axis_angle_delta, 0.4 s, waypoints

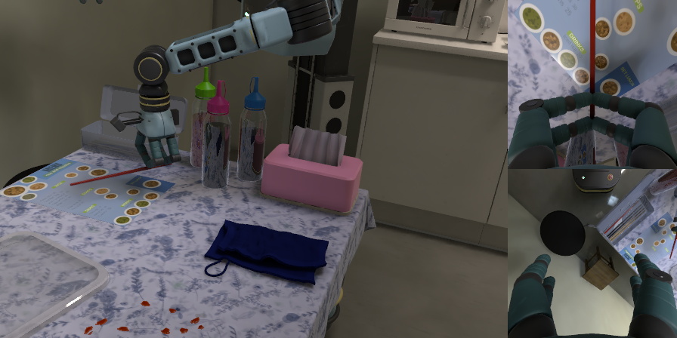R 568 -42 1106, 0 0 -100, 0 100 0, 112, tips 19 -66 131, 19 66 131, -19 66 131, -19 -66 131. L 511 345 803, -4 0 -100, 10 -99 -1, 0, tips 19 6 108, 19 -7 109, -19 -7 109, -19 7 109. Camera 817 1333 1269, -44 -80 -41, -89 45 7

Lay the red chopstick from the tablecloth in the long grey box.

right position: 0.0 0.0 0.0
left position: -2.3 -8.7 1.4; rotation: 0.00 0.04 -1.00 26.8; thumb: 0.0 -0.6 -0.4; index: 0.0 0.9 -0.7; middle: 0.0 0.9 -0.6; ring: 0.0 -0.9 -0.7
